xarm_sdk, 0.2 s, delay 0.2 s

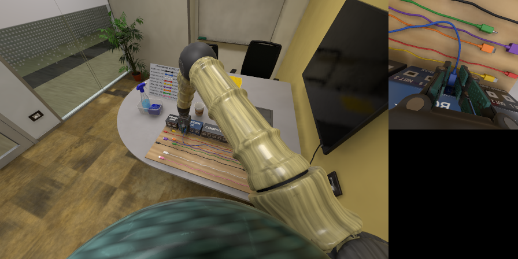R 841 -50 67, 0 0 -100, 48 88 0, 21. Camera 127 -12 887, 65 -10 -75, -15 -99 0
arm.set_servo_cartesian([841.5, -49.8, 67.1, 179.8, 0.0, 151.6])
arm.set_gripper_position(160)

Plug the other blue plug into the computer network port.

arm.set_servo_cartesian([829.7, -54.1, 96.3, 179.9, 0.0, 149.7])
